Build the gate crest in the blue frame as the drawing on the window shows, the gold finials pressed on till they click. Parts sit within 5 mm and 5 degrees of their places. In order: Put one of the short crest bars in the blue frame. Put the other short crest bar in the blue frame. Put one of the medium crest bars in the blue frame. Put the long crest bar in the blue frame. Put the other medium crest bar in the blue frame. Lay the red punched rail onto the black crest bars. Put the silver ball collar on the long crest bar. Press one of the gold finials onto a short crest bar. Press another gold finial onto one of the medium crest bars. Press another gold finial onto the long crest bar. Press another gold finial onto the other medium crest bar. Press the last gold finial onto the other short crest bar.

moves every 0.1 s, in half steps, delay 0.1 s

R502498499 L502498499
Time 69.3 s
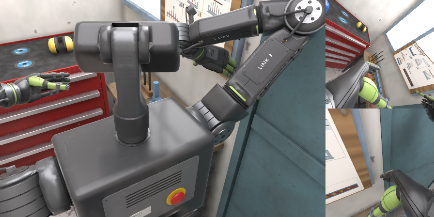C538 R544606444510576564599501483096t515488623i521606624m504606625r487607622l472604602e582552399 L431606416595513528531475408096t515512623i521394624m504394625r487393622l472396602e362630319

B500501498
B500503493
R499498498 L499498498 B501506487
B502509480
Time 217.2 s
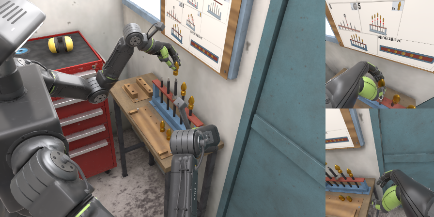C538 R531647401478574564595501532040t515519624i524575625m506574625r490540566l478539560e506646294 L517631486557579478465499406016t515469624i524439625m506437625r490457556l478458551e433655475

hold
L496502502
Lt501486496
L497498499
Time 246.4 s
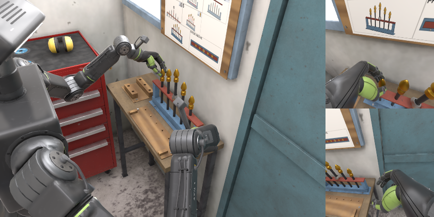C538 R531647401478574564595501532040t515519624i524575625m506574625r490540566l478539560e506646295 L502653513555579473457500410018t518471624i525439626m507438626r490457556l478458551e404660485

Lt500504500i500495500m501495500
Lt499510500i500487500m500488500r500500503l501502502
L497498499t498508500i500490500r500501504l500501503
Lt498504500m499494500r500502507l501502506
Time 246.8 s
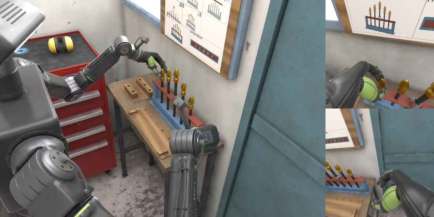C538 R531647401478574564595501532040t515519624i524575625m506574625r490540566l478539560e506646295 L502654513555579473457500410033t517478624i525429626m507430626r490458558l478459552e404660485

Li499500500m499499500r500501504
Lm499501500r500499503l500500503
L497496499r500500502l500500502
L489482505r500501503l500500502
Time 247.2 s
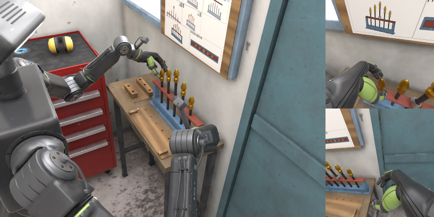C538 R531647401478574564595501532040t515519624i524575625m506574625r490540566l478539560e506646295 L502654513555579473457500410038t515480624i524427626m506427625r490458564l478460558e404660485

L476466510
L464458508
L453460502
L437470489
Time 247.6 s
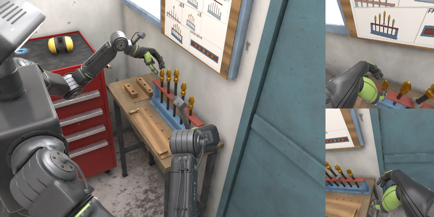C538 R531647401478574564595501532040t515519624i524575625m506574625r490540566l478539560e506646295 L496647515555579473457500410037t515480624i524427626m506427625r490460566l478461559e400658488

L423478476
L416482470
L416482470
L428484473
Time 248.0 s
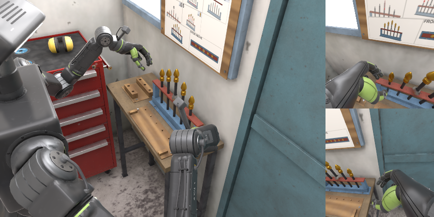C538 R531647401478574564595501532040t515519624i524575625m506574625r490540566l478539560e506646294 L480643510556579474457500410037t515480624i524427626m506427625r490460566l478461559e386659488

L446488479
L471494488
L490496496
hold
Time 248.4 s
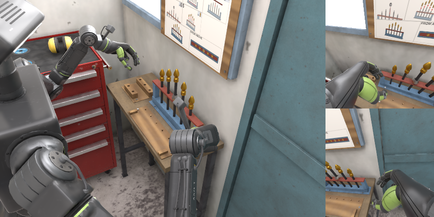C538 R531647401478574564595501532040t515519624i524575625m506574625r490540566l478539560e506646295 L470641507555579474457500410037t515480624i524427626m506427625r490460566l478461559e381659487

hold
hold
hold
L499498498
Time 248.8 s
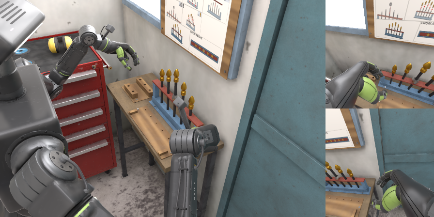C538 R531647401478574564595501532040t515519624i524575625m506574625r490540566l478539560e506646295 L470641507555579473457500410037t515480624i524427626m506427625r490460566l478461559e381659487

hold
hold
hold
hold
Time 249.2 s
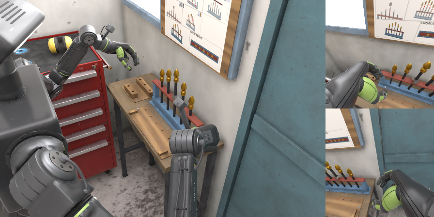C538 R531647401478574564595501532040t515519624i524575625m506574625r490540566l478539560e506646295 L470641507555579473457500410037t515480624i524427626m506427625r490460566l478461559e381659487

hold
hold
hold
hold
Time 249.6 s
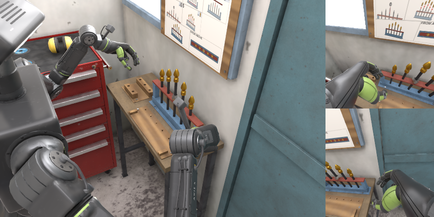C538 R531647401478574564595501532040t515519624i524575625m506574625r490540566l478539560e506646295 L470641507555579473457500410037t515480624i524427626m506427625r490460566l478461559e381659487

done
